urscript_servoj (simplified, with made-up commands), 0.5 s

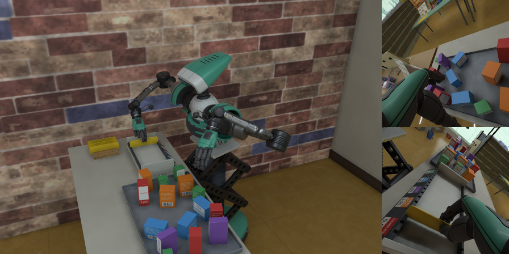R joints 51 97 -54 130 125 -54 -59, 337 -236 899, -5 8 -100, 20 98 7, 0, tips 14 40 123, 24 53 126, 7 55 124, -10 43 56, -22 42 51. L joints 109 117 -60 144 87 -95 53, 299 402 1086, -1 1 -100, -87 -50 0, 96, tips 15 12 123, 21 -106 124, 4 -106 125, -13 -107 122, -28 -104 102. Torso joints 216. Base. Camera 1004 1550 1914, -44 -78 -44, -87 49 0
right: servoj([0.8965, 1.7013, -0.9366, 2.2644, 2.1753, -0.9455, -1.0325])
right: rq_move(255)
right: set_thumb([0.014, 0.040, 0.123])
right: set_index([0.024, 0.053, 0.126])
right: set_middle([0.007, 0.055, 0.124])
right: set_ring([-0.010, 0.043, 0.056])
right: set_little([-0.022, 0.042, 0.051])
left: servoj([1.8955, 2.0478, -1.0533, 2.5080, 1.5231, -1.6662, 0.9208])
left: rq_move(0)
left: set_thumb([0.015, 0.012, 0.123])
left: set_index([0.021, -0.106, 0.124])
left: set_middle([0.004, -0.106, 0.125])
left: set_ring([-0.013, -0.107, 0.122])
left: set_little([-0.028, -0.104, 0.102])
set_torso([0.216])
set_base([0.000, 0.000, 0.0000])

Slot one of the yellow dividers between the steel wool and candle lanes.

right: servoj([0.8816, 1.6896, -0.9505, 2.2507, 2.1640, -0.9327, -1.0492])
right: rq_move(254)
right: set_thumb([0.016, 0.047, 0.121])
right: set_index([0.023, 0.049, 0.125])
right: set_middle([0.006, 0.052, 0.123])
right: set_ring([-0.011, 0.044, 0.055])
right: set_little([-0.021, 0.041, 0.052])
left: servoj([1.8940, 2.0443, -1.0532, 2.5069, 1.5217, -1.6670, 0.9227])
